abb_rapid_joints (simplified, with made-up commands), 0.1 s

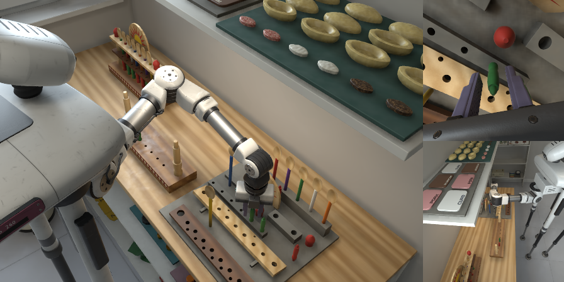R joints -15 101 104 115 86 73 50, 584 -287 70, 0 0 -100, 54 -84 0, 33. Torso joints 676. Base. Camera -81 -675 1101, 55 47 -69, 65 -76 0
MoveAbsJ [-15.3,101.0,103.9,114.6,85.6,72.8,49.8], v10, fine, tool0;
g_MoveTo 33.1;
Set_torso [675.6];
Set_base [0.0,0.0,0.0];

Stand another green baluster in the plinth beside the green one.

MoveAbsJ [-15.1,100.1,105.1,114.3,86.8,71.9,49.5], v80, fine, tool0;
Set_base [-0.2,0.0,0.0];
